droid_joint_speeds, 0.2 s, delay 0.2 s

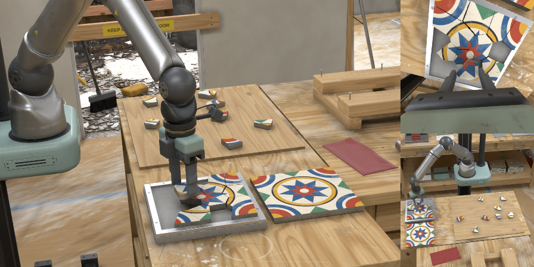R joints 44 37 -13 96 10 49 -84, 365 -441 74, 0 0 -100, 39 -92 0, 53. Torso joints 536. Base. Camera 200 -1729 723, 15 91 -38, 98 -18 -5

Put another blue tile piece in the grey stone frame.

[0.00, 0.01, 0.00, -0.02, 0.00, 0.01, 0.00, 0.62, -0.001, 0.000, 0.000, 0.00]
